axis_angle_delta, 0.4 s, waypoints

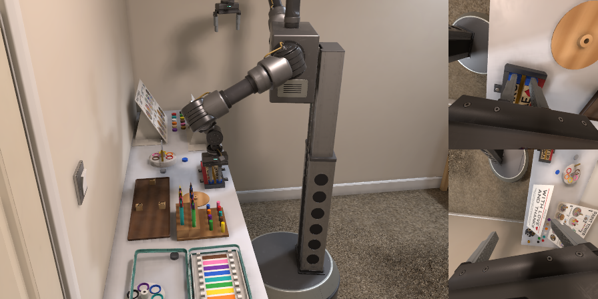R 340 -353 1389, 0 0 -100, 84 54 0, 110. L 357 168 822, 0 0 -100, 98 21 0, 27. Base. Camera 177 1747 1706, 8 -90 -42, -100 -8 -1

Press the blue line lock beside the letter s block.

right position: 0.2 0.1 0.0; rotation: -0.18 0.98 0.01 0.1
left position: 0.0 0.0 0.3; rotation: -0.03 -0.95 -0.30 0.1
base: 0.0 0.0 0.0
